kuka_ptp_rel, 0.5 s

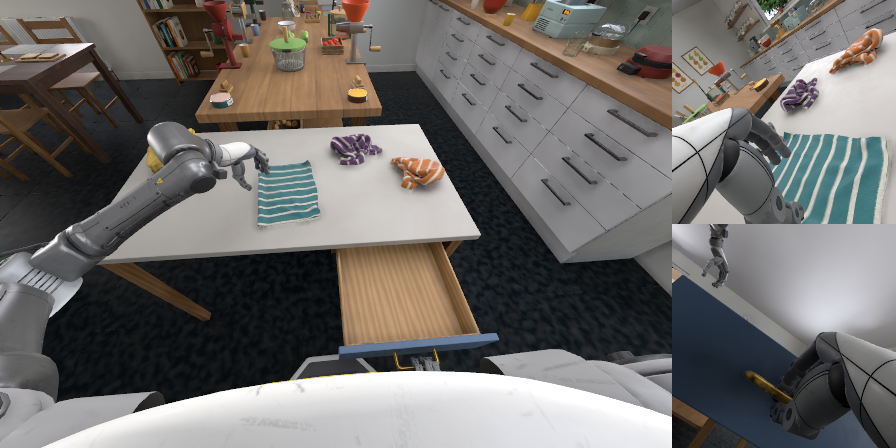R joints -11 47 -93 90 -103 -102 135, 173 -227 704, 84 0 -54, 54 -1 84, 0, tips 17 40 133, 22 56 134, 4 50 133, -12 55 131. L joints 39 52 -37 118 48 -62 26, 656 185 964, 15 -10 -98, -80 57 -18, 54, tips 13 -16 134, 25 -86 135, 7 -86 135, -12 -86 131. Torso joints 723. Base. Camera 127 -6 1413, 60 -5 -80, -9 -100 0

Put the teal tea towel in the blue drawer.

R: GRIP(40.4)
R: SET_thumb({thumb_x -2.9, thumb_y -15.8, thumb_z 0.8})
R: SET_index({index_x 3.0, index_y 18.9, index_z 0.7})
R: SET_middle({middle_x 2.1, middle_y 23.3, middle_z 1.5})
R: SET_ring({ring_x -0.2, ring_y 19.0, ring_z 0.5})
L: GRIP(54.4)
